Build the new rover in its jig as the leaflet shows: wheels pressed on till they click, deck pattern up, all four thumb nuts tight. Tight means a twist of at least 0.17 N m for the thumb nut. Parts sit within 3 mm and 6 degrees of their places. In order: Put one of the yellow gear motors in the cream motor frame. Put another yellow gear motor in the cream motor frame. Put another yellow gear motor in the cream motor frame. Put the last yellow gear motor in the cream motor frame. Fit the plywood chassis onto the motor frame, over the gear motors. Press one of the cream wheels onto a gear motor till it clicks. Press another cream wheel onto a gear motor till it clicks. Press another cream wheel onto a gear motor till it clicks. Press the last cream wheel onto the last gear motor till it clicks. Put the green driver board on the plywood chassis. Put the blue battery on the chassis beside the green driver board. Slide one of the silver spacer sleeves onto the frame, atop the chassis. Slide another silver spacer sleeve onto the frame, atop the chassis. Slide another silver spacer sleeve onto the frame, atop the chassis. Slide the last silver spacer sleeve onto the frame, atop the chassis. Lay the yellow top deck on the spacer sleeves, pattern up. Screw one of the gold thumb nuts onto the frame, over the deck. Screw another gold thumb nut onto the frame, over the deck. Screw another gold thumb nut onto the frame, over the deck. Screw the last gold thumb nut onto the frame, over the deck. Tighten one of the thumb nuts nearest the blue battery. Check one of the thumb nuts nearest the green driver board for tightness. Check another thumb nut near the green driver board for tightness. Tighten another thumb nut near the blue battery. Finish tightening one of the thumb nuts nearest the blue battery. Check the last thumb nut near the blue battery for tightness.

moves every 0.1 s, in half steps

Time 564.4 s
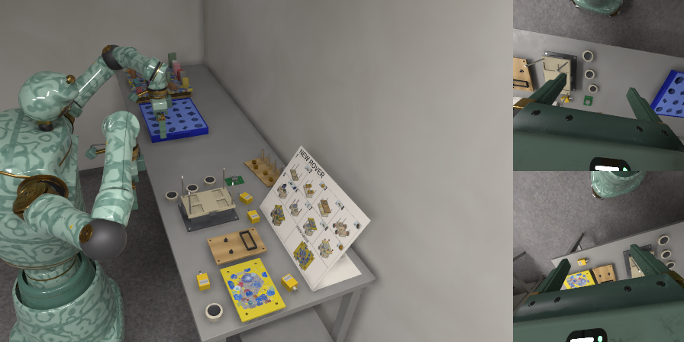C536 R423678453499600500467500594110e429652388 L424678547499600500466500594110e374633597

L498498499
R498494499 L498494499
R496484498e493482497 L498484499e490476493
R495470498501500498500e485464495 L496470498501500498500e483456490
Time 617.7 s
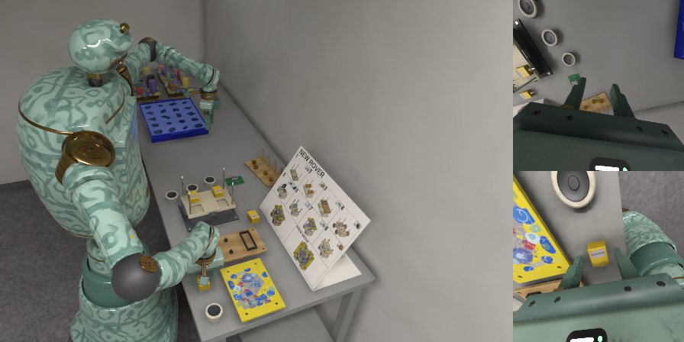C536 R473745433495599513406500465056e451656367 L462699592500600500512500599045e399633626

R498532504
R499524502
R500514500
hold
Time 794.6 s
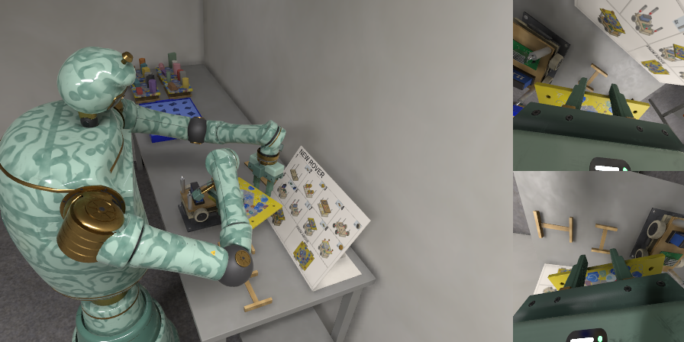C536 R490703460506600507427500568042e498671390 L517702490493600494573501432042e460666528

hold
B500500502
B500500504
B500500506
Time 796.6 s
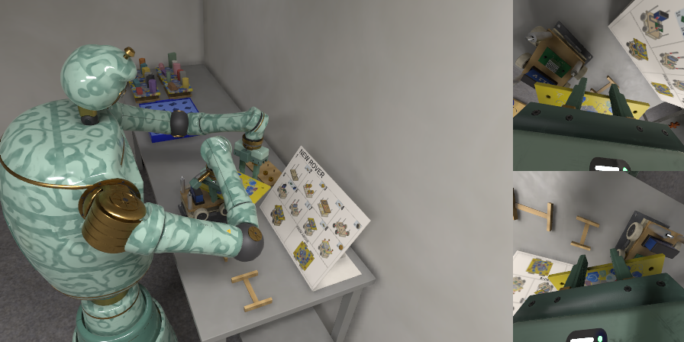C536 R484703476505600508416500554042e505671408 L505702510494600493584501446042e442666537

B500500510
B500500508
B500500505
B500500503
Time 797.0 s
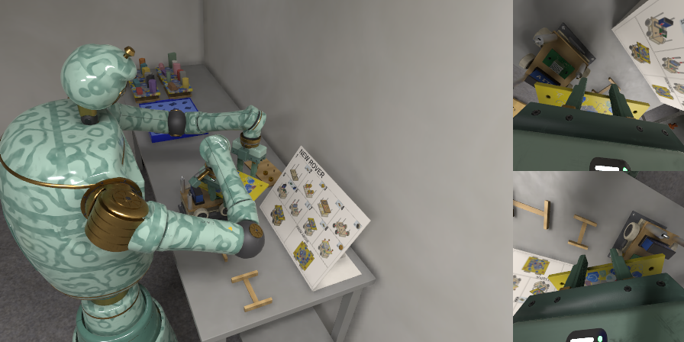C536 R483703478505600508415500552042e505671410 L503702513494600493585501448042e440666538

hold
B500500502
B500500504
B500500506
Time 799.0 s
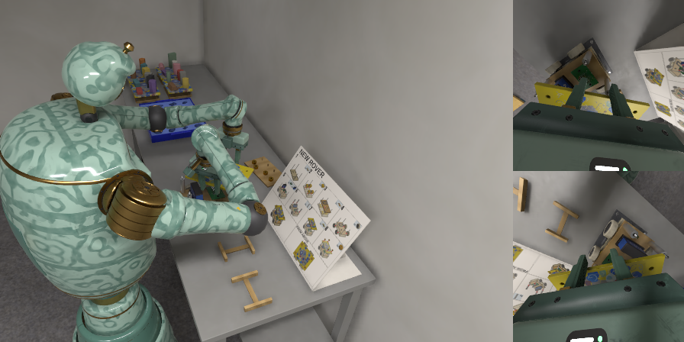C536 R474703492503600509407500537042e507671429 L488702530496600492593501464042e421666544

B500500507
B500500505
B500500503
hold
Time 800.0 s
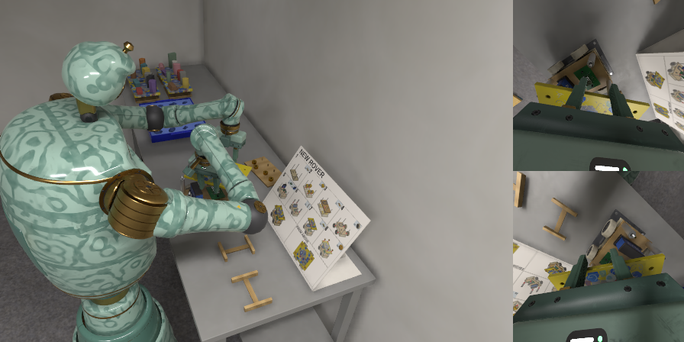C536 R474703493503600509406500533042e507671431 L486702531496600491594501467042e418666544

R509494513505488498500 L484500482493488501500
R511494514505484498500 L479500484494482499500
R510494516505480498500 L474500484494478499500
R510494516505476498500 L473502483492476499500
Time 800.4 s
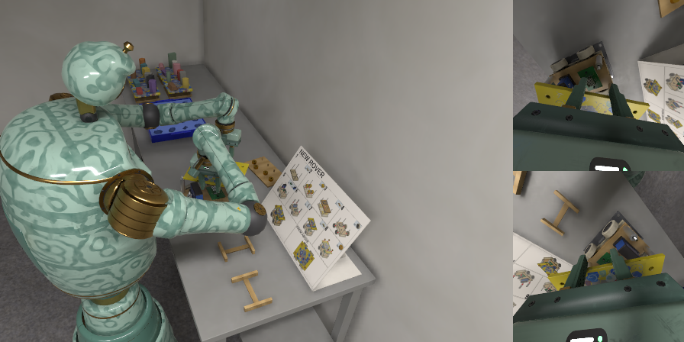C536 R474703493502600509402500522042e507672430 L482702533498600492598501479042e414666548

R511494518505474498500 L471502482491474500500
R511494520505472498500 L469500481491472500500
R508496521507472499500 L469498481492472499500
R507496523507472499500 L470500480492472499500
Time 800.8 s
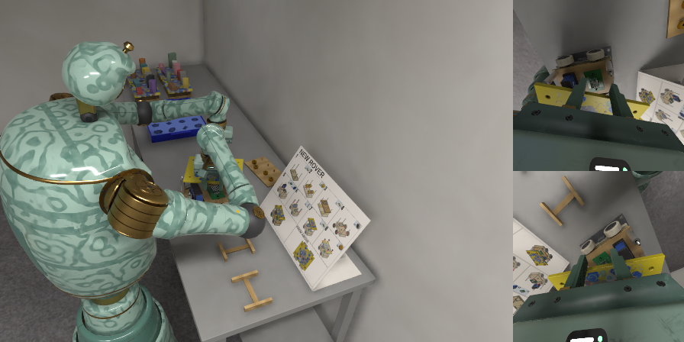C536 R476703495500599510400500498042e506674430 L475702535501600492600500502042e407666552

R504494524505472498500 L471500478492472499500
R504492526505472498500 L469500477492470499500
R504494526506472501500 L471500476492472499500
R501498527506474501500 L474502475492474499500
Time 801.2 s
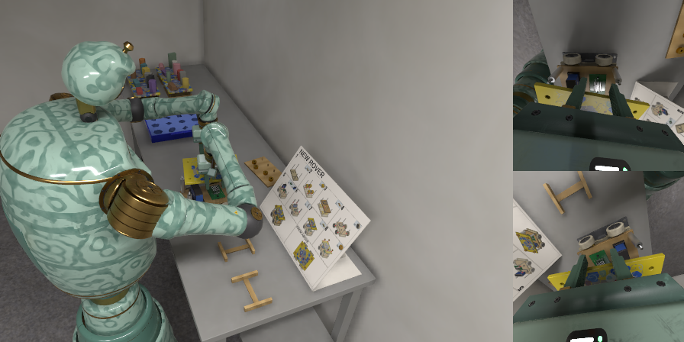C536 R478703497498599510403501476042e505676431 L468702536503600493597499524042e399665556

R499498526506476501500 L477504474492476499500
R496498524506480501500 L481504474492480499500
R495500522505484502500 L486504474492484499500
R494500519505488502500 L490506474492488499500
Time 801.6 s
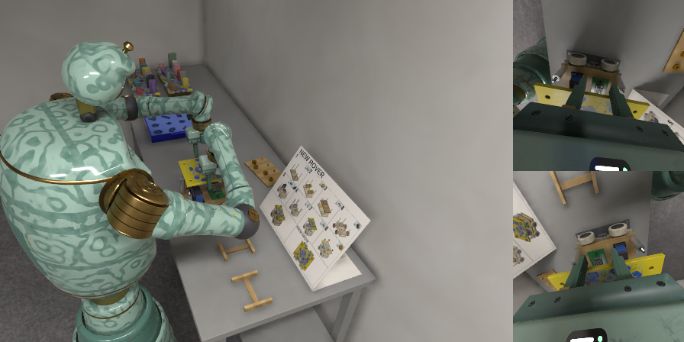C536 R479704499497599510407501462042e502678432 L463703537504600493592498538042e393664558

R493498516504492502500 L495506473492492499500
R492498514 L500504476
R492498514506500501500 L502502477492500499500
R491498511
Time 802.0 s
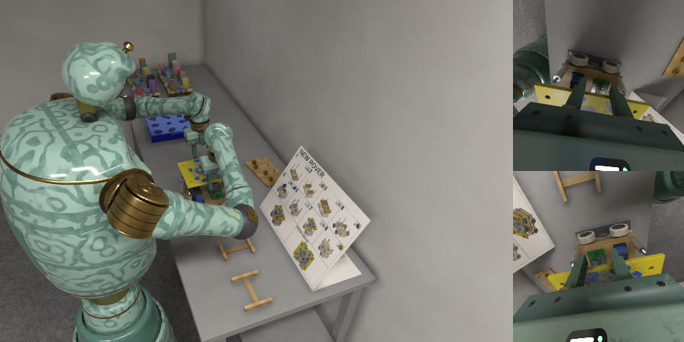C536 R480705500497599510409501459042e502678432 L462704537505600493591498542042e391665559

hold
hold
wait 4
R491500511504502502500 L504506476492502499500
R489508510e496502505 L503514475
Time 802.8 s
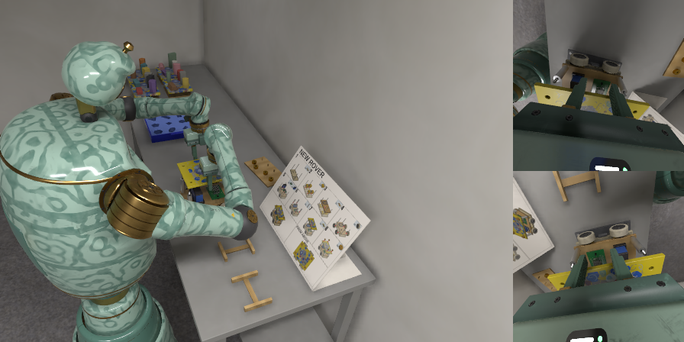C536 R479706500496599510409501459042e501679432 L462705536505600493591499542042e391665558

R485516509502502501500e497502501 L499524473490502498500
R484524506501502503500e491508500 L497532472490502498500
R484524506501502503500e484518501 L497532472489502499500
R486522507 L499528473
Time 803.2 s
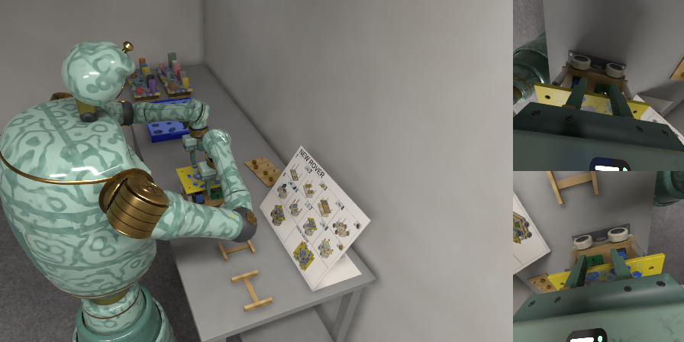C536 R478711499496600508409500459043e501680431 L460711536505599490591500542042e389669557

R489516510 L503520475
R491510511 L504512476
R491504511 L506506476493504497500
L506504476
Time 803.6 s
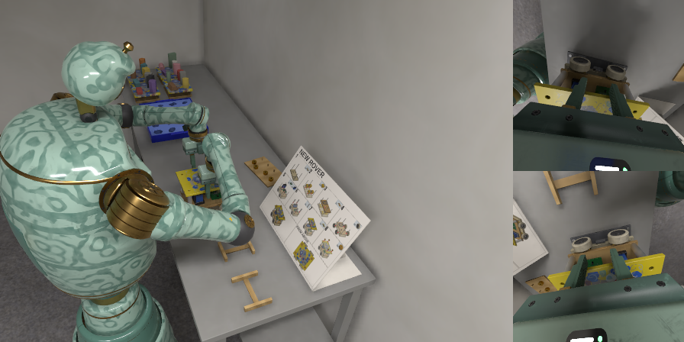C536 R478714499496600508409500459043e499682430 L460714536505599490591500542042e388672556

hold
R491496511504502502500
hold
R491494511
hold
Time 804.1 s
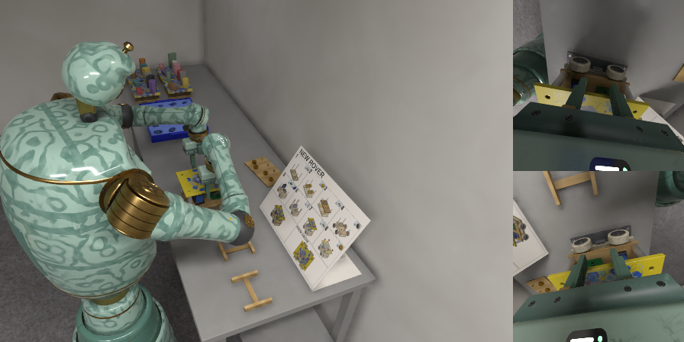C536 R478714499497600507409500459043e499682430 L460714536505599490591500541042e388672556

R491498509 L506502476
R491502509 L506506476
R491506511 L504512476
R492508512 L504514476
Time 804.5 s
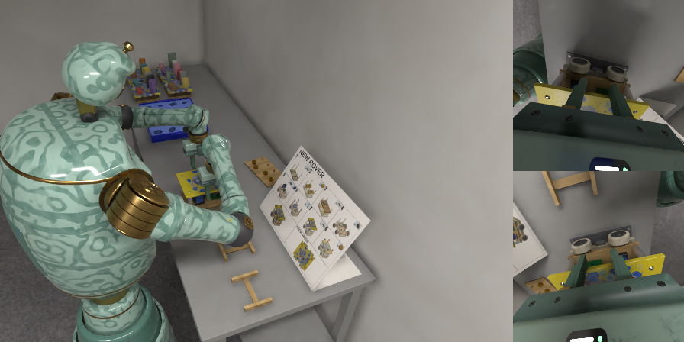C536 R478716499497600507409500459043e499683430 L460716535505599490591500541042e388673556

R492506512 L506510476
R491502509 L506504476
R491498509
hold
hold
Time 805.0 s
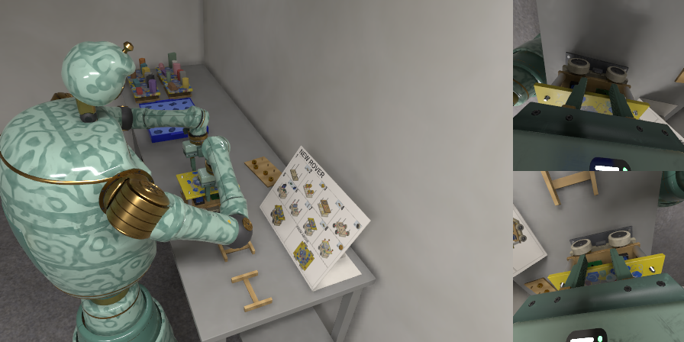C536 R478717499497600508409500459043e498684429 L460717535505599490591499541042e388674555

R493498506 L502500481
R495496502 L500500485
R501490494 L498494495494502499500
R504480486 L494484504
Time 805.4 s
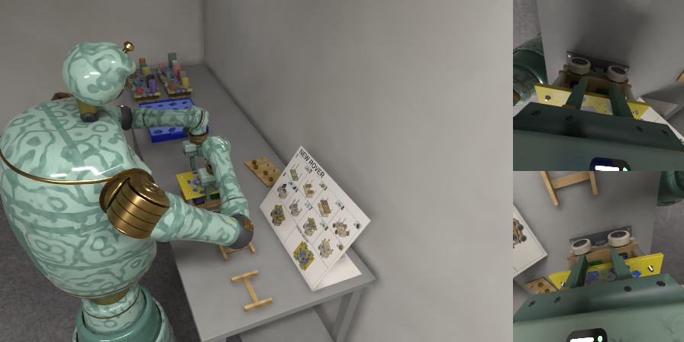C536 R478716498496600509409500460042e499684429 L460716535506599488591500541042e387674555

R505462485 L493462506
R502448490 L496448505
R502454496e522466510 L498454504
R501466498e512478508 L499468502
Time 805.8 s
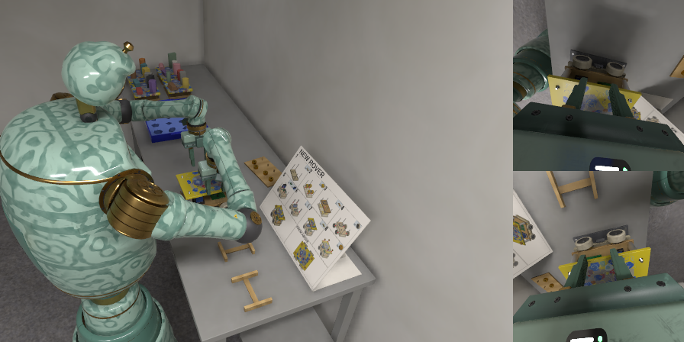C536 R478707496496599509408500460042e504678429 L459707537506599487591500541042e387668558

L498482499
R500492500
hold
hold
R498500499
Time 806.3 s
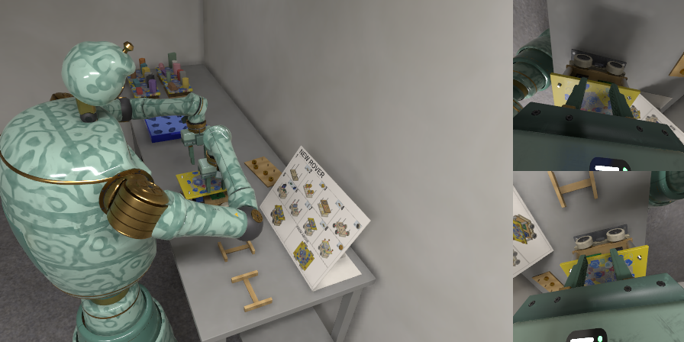C536 R478705496496599509408500460042e505677429 L459706536506599487591500540042e387667559

hold
hold
R497500501
hold
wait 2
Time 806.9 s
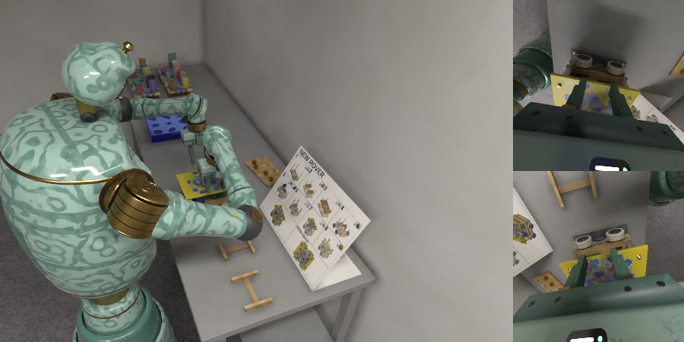C536 R478705497496599509408500460042e504677430 L459706536506599487591500540042e387667559

L493500510500492500500
L487500525501484503500
L473500549502470505500
L463498571501456507500e457486511
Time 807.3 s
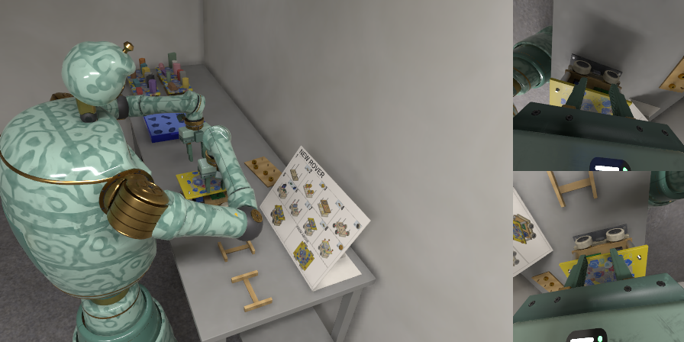C536 R478705497496599509408500460042e504677430 L456706542505599488586502551042e383665560

L452498590501444507500
L447500601503438508500
L450500596503440508500
L456498583503448508500
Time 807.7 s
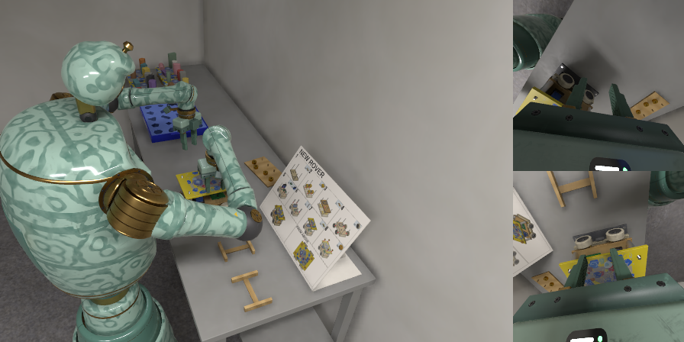C536 R478705497496599509408500460042e504677429 L445706564504600492552505585042e372661563

L466498559502464505500
L480500535501478503500
L491500516
hold
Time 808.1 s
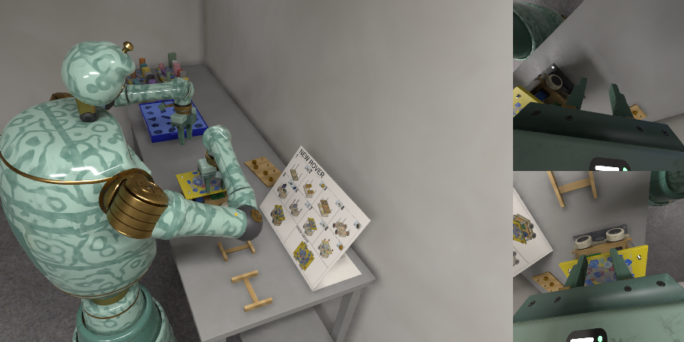C536 R478705497496599509408500460042e504677429 L441706571503600493540505592042e368658563

hold
L501498498
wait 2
B500502498
B499507490
B498514478
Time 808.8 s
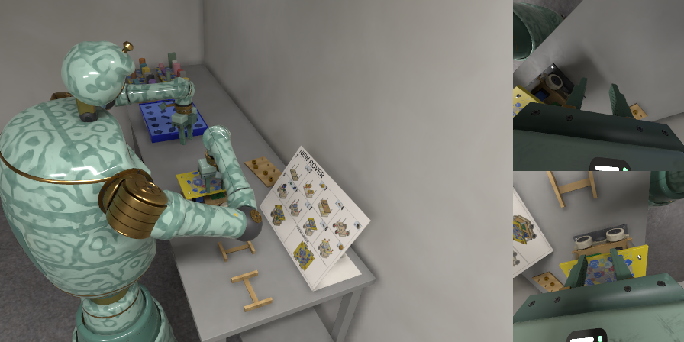C536 R478705496496599509408500461042e503677429 L442706571503600493541505591042e369658564

B498521466
B498528455
B498534446
B497540437
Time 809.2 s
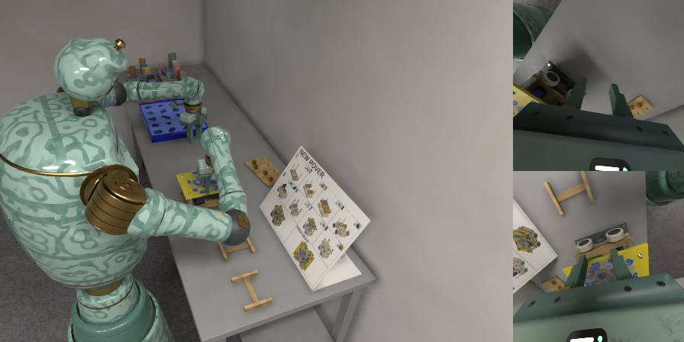C536 R478705494497599510404500473042e495677425 L452706573502600493552505585042e378658576

B497544431
R498498499 B497547426
B498549422
B498551419
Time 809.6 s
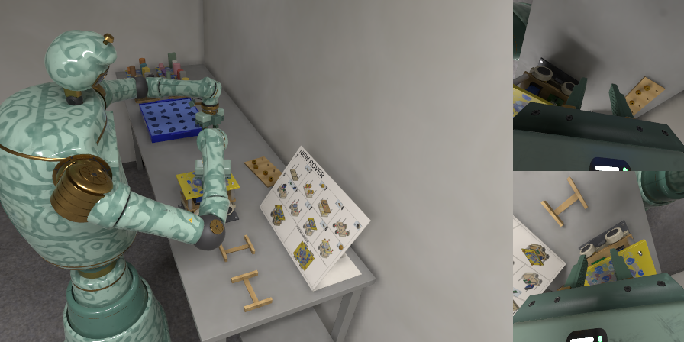C536 R477705492499599510400500491042e478677419 L465706574500600493567505574042e397658592

B497551420
B497549422
B498547425
B498544431
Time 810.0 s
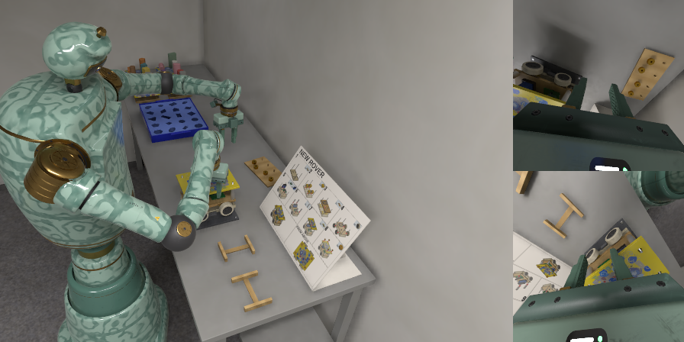C536 R475705488502599510401500517042e460677418 L485706571499600493584505554042e421658605

B497539440
B497533449
B498526459
B498520468
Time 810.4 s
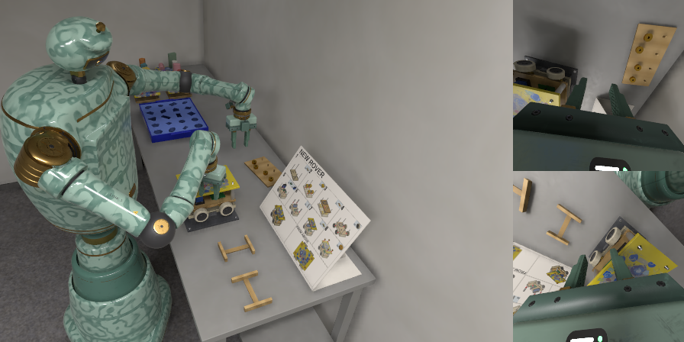C536 R473705487503599510405500531042e447677420 L495706568497600493591505542042e438658610

B499512481
hold
hold
L500500500500500500496 B500500500
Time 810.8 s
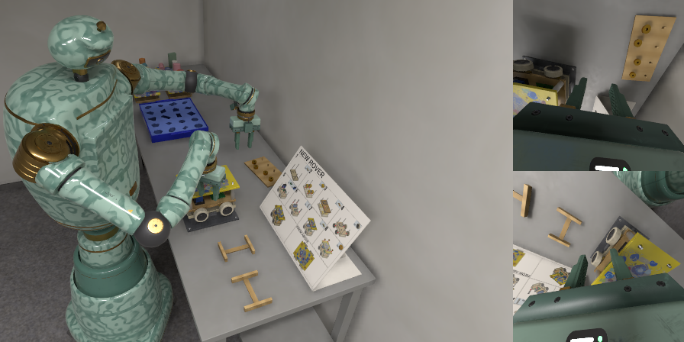C536 R473705487503599509407500536042e445677420 L499706566497600493593505537042e442658611

L502508510500494500500
L507520523502486501500
L514538542504474500500
L522556558504464500500
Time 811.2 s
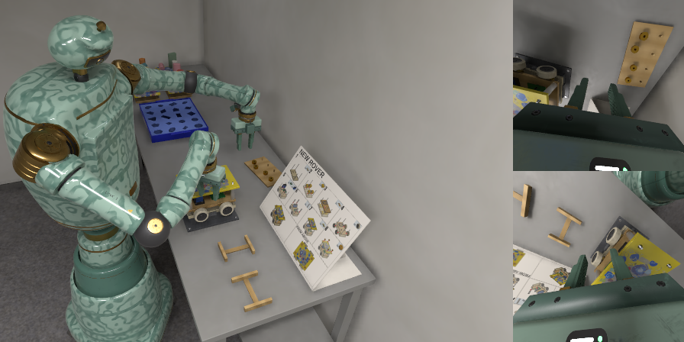C536 R473705487503599510407500536042e445676420 L500711570497600494588505547038e441659612

L529572577504454500500
L534582586504448500500
L532586589505446498500
L530580584505448498500
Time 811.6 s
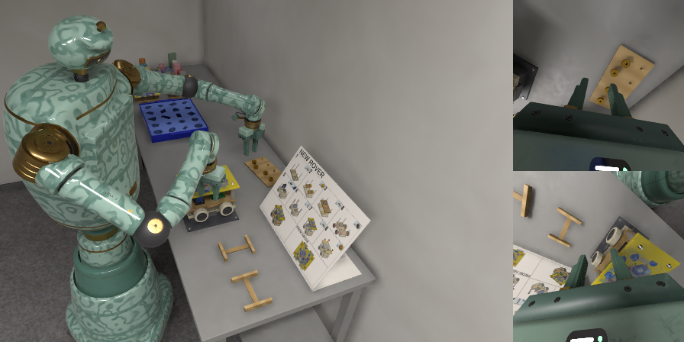C536 R473705487503599510407500536042e445677420 L507727588498600497566504575038e439664611

L525566571505456498500
L521552556505466498500
L513530534503478497500
L508514517503488497500
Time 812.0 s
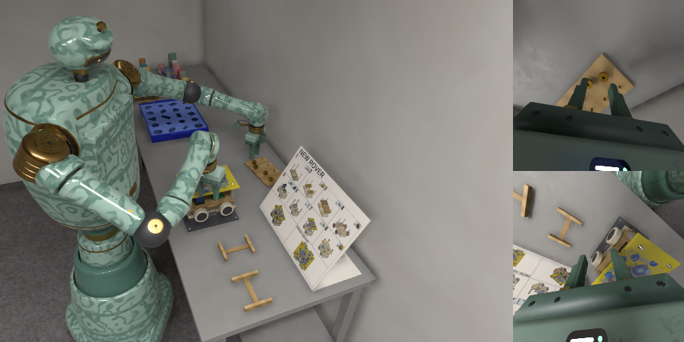C536 R473705487503599510407500536042e445676420 L511738599499600499546501589038e441668607

hold
L500500500
hold
hold
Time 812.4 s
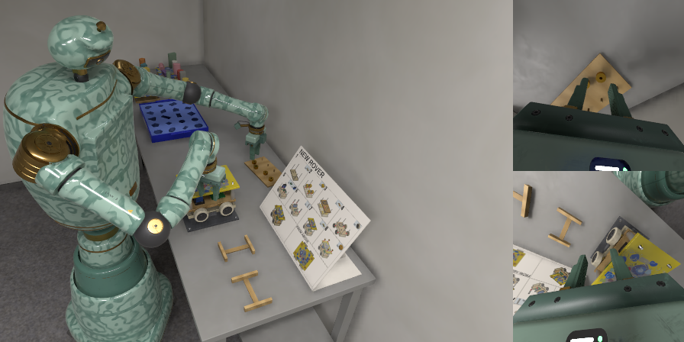C536 R473705487503599510407500536042e445676420 L511739600500600500543500590038e441668606

hold
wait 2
L499504502
L501510503
L501522503
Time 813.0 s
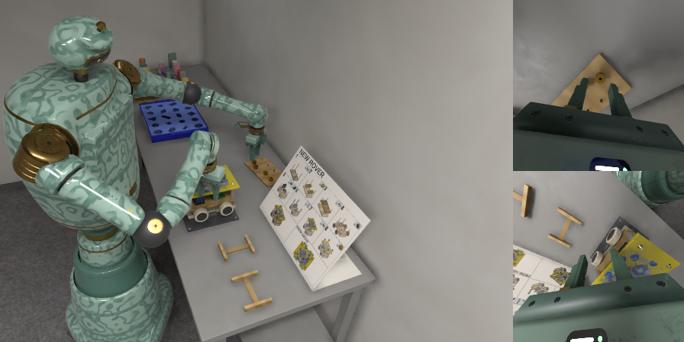C536 R473705487503599510407500536042e445676420 L511741601500600500543500590038e441669606

L500530504
L500534504
L500532504
L499522502
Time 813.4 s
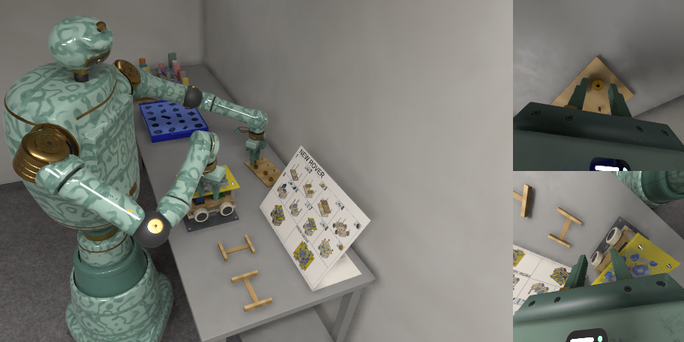C536 R473705487503599510407500536042e445676420 L512748602499600500543500590038e443671603

L498512499
L500506500
hold
L500498500
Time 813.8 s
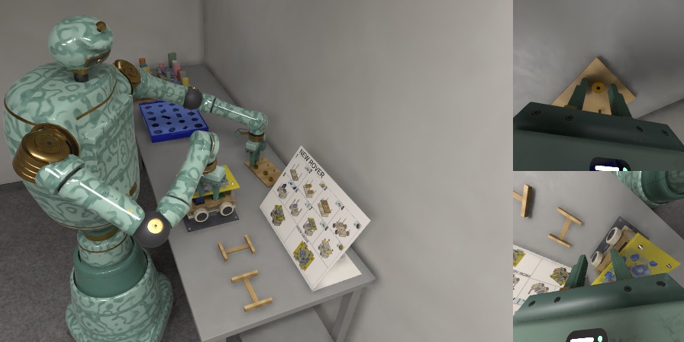C536 R473705487503599510407500536042e445676420 L512750602500600500543500590038e443672602

L500498500500500500471
hold
hold
L498498499
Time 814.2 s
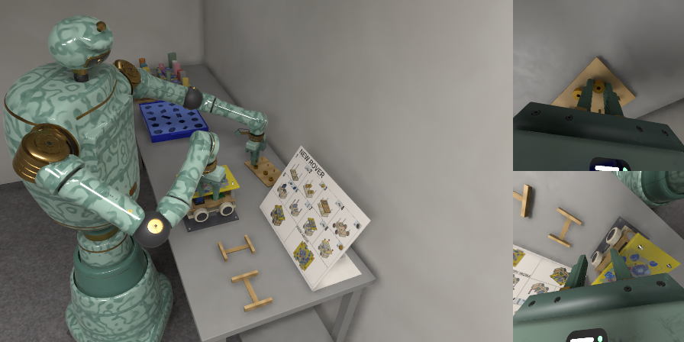C536 R473705487503599510407500536042e445676420 L512750602500600500543500590019e443672602

hold
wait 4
L499498502
hold
hold
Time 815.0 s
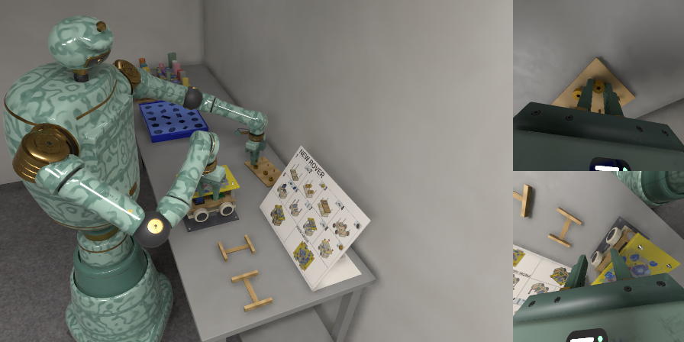C536 R473705487503599510407500536042e445676420 L512749602500600500543500590019e443672602

hold
R497498488500504500500 L498486499
R494498471500510500500 L496472498
R488496444499518502500 L493452490500504500500
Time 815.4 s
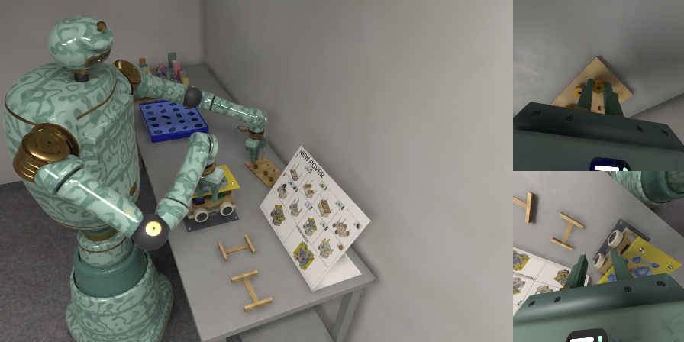C536 R472705483504600509408500540042e444676417 L511746602500600501544500590019e442671603

R483494417498526504500e482486424 L487436476498510499500
R480492394498534504500e469484404 L475426458500520500500
R475492381498538505500e458480395 L463424437499530502500
R473492376498540505500e447474395 L453430419499538502500
